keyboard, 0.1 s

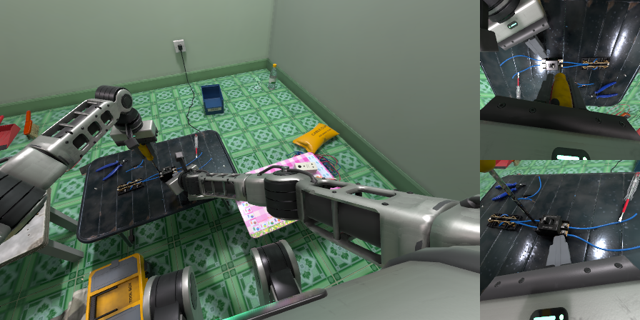R -248 587 405, -59 60 54, 68 0 73, 0. L -307 460 404, 0 100 2, -98 0 -19, 27. Base. Head -15 50. Camera 889, 0 77 64, 100 0 0

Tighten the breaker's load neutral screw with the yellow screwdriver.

L> q12 x27
